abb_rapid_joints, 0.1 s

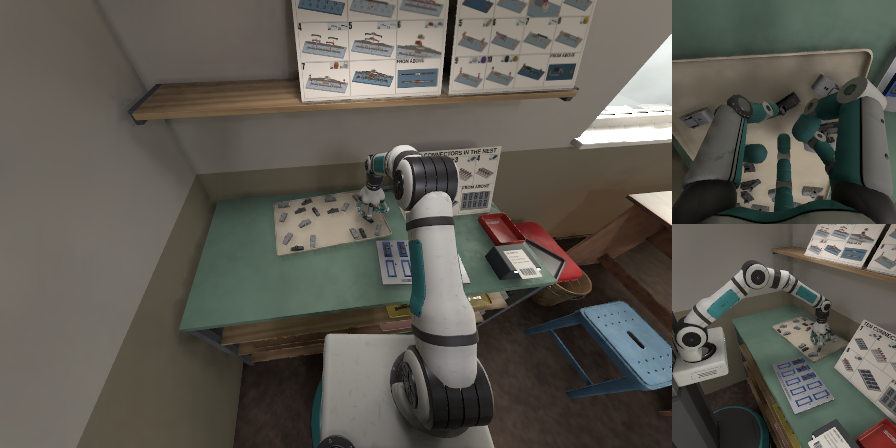R joints -4 50 75 0 54 -132, 709 47 59, 0 0 -100, -73 69 0, 34, tips 0 -25 146, 25 -8 108, 14 20 147, -15 20 147, -25 -9 108. Torso joints 652. Base. Camera 21 188 794, 64 1 -77, 1 -100 0
MoveAbsJ [-4.1,50.3,75.1,-0.1,54.5,-132.5], vmax, fine, tool0;
g_MoveTo 33.6;
Set_thumb [0.0,-24.9,146.2];
Set_index [25.3,-8.1,108.2];
Set_middle [14.4,20.0,146.7];
Set_ring [-14.7,20.0,146.6];
Set_little [-25.4,-8.7,108.3];
Set_torso [652.1];
Set_base [0.0,0.0,0.0];

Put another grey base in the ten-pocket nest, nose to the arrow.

MoveAbsJ [-4.1,50.8,74.9,-0.1,54.2,-132.5], vmax, fine, tool0;
g_MoveTo 33.4;
Set_thumb [0.0,-24.8,146.2];
Set_index [25.4,-8.1,108.1];
Set_middle [14.7,20.2,146.4];
Set_ring [-14.7,20.5,145.9];
Set_little [-25.6,-8.5,109.0];
Set_base [0.0,-0.1,0.0];
